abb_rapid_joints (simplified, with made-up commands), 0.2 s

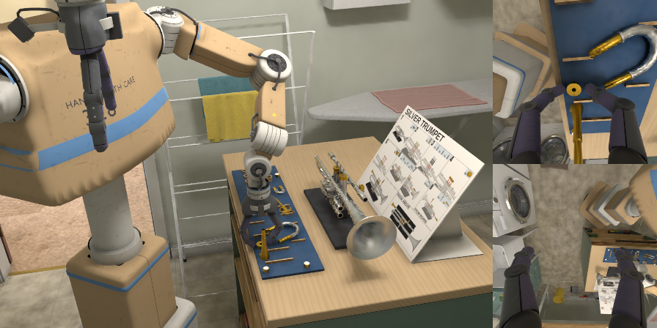R joints 163 27 -124 106 -84 61 27, 297 -260 568, 0 0 -100, -57 82 0, 126, tips 0 -74 146, 0 74 147. L joints 64 31 -115 96 -53 -26 3, 279 245 24, 0 0 -100, 85 52 0, 31, tips 0 24 146, 0 -23 146. Torso joints 717. Base. Camera 728 -716 784, -40 80 -44, 91 42 -6
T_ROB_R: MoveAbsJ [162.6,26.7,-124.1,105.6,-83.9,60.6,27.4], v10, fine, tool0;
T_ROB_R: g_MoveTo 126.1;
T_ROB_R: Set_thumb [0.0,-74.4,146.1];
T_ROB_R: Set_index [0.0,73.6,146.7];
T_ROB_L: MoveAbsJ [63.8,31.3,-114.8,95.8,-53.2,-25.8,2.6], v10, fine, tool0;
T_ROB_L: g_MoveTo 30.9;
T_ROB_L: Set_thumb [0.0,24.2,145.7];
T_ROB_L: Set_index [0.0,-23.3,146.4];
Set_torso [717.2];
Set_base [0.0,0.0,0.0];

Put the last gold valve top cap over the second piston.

T_ROB_R: MoveAbsJ [162.5,26.6,-124.1,105.5,-83.8,60.6,27.3], v10, fine, tool0;
T_ROB_L: MoveAbsJ [63.4,31.1,-114.9,95.1,-52.5,-25.8,2.0], v20, fine, tool0;
T_ROB_L: g_MoveTo 23.1;
T_ROB_L: Set_thumb [0.0,21.1,145.7];
T_ROB_L: Set_index [0.0,-19.2,146.4];
Set_base [0.1,-0.1,0.0];
